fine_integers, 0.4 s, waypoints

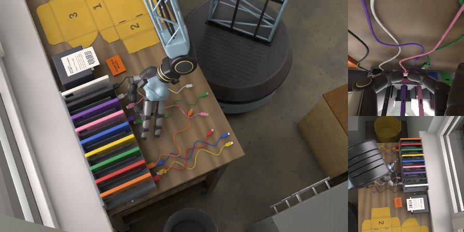R 665 -205 773, 46 -44 -77, 69 73 -1, 8, tips 0 -18 158, 30 125 157, 0 14 161, -30 126 156. Camera 1074 107 2052, -31 -13 -94, -38 92 0
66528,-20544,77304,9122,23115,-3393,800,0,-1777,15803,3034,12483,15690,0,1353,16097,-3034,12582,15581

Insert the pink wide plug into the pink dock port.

66620,-20681,77358,9119,23109,-3396,0,0,124,14642,3034,12660,15555,0,-1699,13866,-3034,12611,15555
